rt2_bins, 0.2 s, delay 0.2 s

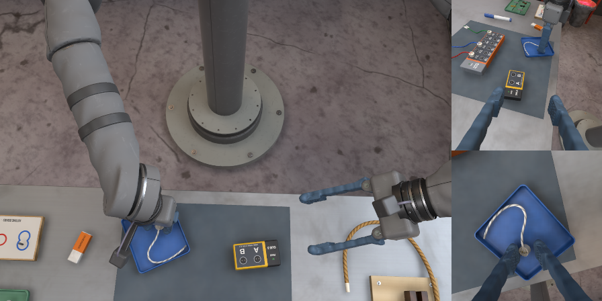R 684 -3 21, 1 0 -100, 1 -100 0, 25. L 650 291 136, 21 -73 -64, -96 -28 0, 74. Camera 810 166 843, -35 -7 -93, -19 98 0

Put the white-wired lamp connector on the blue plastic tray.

0 127 128 145 128 128 128 204 128 128 128 128 128 128 104
